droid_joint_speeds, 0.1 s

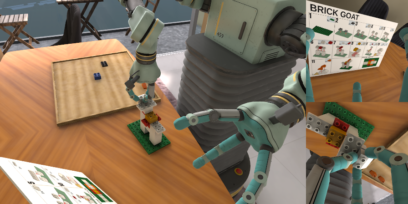R joints 104 5 -106 89 -104 94 -42, 475 39 900, 0 -4 -100, 9 -100 4, 22, tips 0 -7 145, 21 12 146, -22 13 146. L joints -37 98 38 130 -161 54 24, 539 399 1049, 92 -2 -39, 30 -57 76, 142, tips 0 82 147, 71 -41 147, -71 -41 147. Torso joints 287. Base. Camera 718 524 1345, -38 -66 -65, -88 47 4

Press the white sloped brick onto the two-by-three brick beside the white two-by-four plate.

[0.00, 0.00, 0.00, 0.00, 0.00, 0.00, 0.00, 0.95, 0.000, 0.000, 0.000, 0.000, 0.000, 0.000, 0.000, 0.000, 0.000, 0.00, 0.00, 0.00, 0.00, 0.00, 0.00, 0.00, 0.00, 0.000, 0.000, 0.000, 0.000, 0.000, 0.000, 0.000, 0.000, 0.000, 0.000, 0.000, 0.000, 0.00]
